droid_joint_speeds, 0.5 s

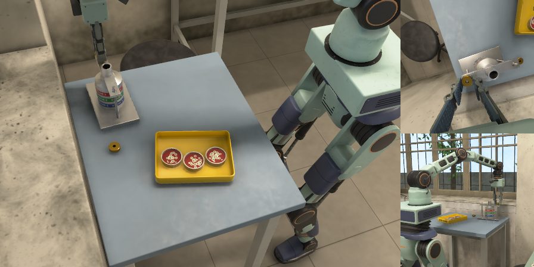R joints 11 62 -24 49 22 73 150, 659 -240 149, 1 -1 -100, 0 100 -1, 28. Torso joints 404. Base. Camera 733 699 929, -24 -58 -78, -95 32 5

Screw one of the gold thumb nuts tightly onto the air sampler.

[0.09, -0.01, 0.21, -0.04, -0.19, 0.01, -1.14, 0.72, 0.000, 0.000, 0.000, 0.000]
